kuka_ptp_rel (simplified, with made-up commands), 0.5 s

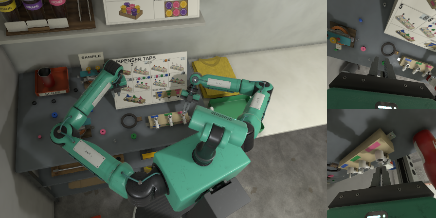R joints 61 61 -79 106 -66 80 -97, 442 -243 100, -43 49 -76, -71 -70 -5, 5. L joints 84 29 -75 92 -95 102 55, 624 117 263, 0 0 -100, -12 -99 0, 17. Torso joints 726. Base. Camera -152 389 1453, 42 -33 -85, -48 -87 10

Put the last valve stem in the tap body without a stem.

R: PTP_REL {A1 -0.86, A2 -0.49, A3 -0.29, A4 -0.92, A5 -0.63, A6 -0.58, A7 -0.83}
R: GRIP(0.0)
